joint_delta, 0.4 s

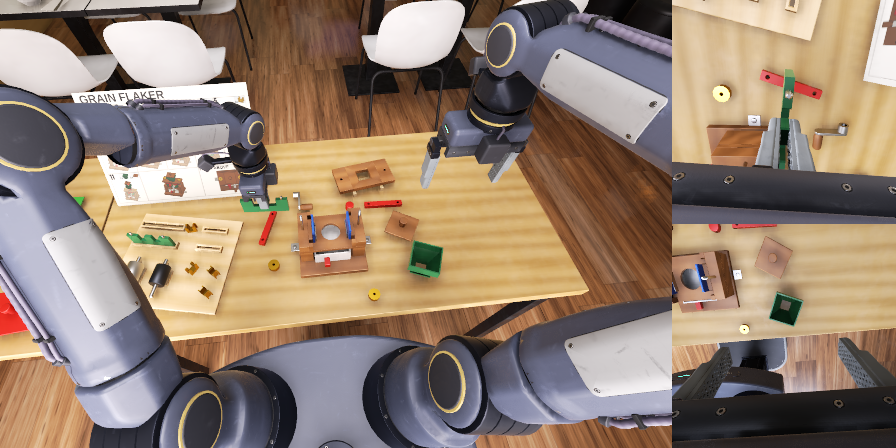R joints 7 0 15 102 -20 82 12, 365 -256 332, 0 0 -100, 0 -100 0, 110. L joints -5 41 13 92 -33 58 -58, 497 112 140, 0 0 -100, 100 -7 0, 7. Torso joints 493. Base. Camera 42 -8 733, 53 -6 -84, -11 -99 0

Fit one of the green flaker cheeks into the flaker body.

R500500500500500500499500 L378547510448520541628493
